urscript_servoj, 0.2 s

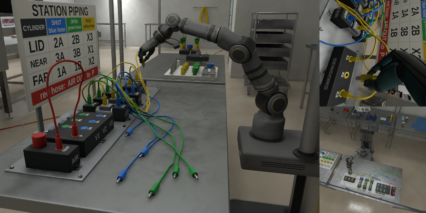R joints -25 29 -51 57 48 62 -82, 627 -13 156, 42 -36 -83, 64 77 -1, 3, tips 10 28 104, 14 48 105, 6 38 53. Torso joints 349. Base. Camera 295 1216 357, 19 -93 -31, -98 -20 0
servoj([-0.4428, 0.5045, -0.8903, 0.9976, 0.8321, 1.0782, -1.4370])
rq_move(246)
set_thumb([0.010, 0.028, 0.104])
set_index([0.014, 0.048, 0.105])
set_middle([0.006, 0.038, 0.053])
set_torso([0.349])
set_base([0.000, 0.000, 0.0000])

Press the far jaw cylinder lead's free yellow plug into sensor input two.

servoj([-0.3662, 0.5818, -0.8525, 0.9277, 0.8887, 1.0636, -1.4527])
rq_move(255)
set_thumb([0.014, 0.039, 0.101])
set_index([0.015, 0.038, 0.102])
